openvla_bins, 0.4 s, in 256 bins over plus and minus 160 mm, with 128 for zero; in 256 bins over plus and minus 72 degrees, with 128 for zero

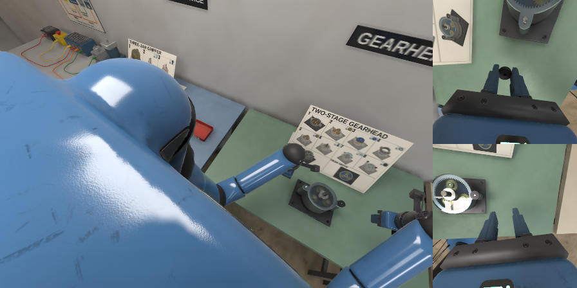R 571 265 589, 28 33 90, 92 16 -35, 34. L 326 126 786, 27 41 87, -51 83 -24, 27. Base. Head 52 57. Camera 852, 0 -55 -84

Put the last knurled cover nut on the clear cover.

128 128 128 128 128 128 92 175 155 99 115 103 128 49 128 128 128 128 128
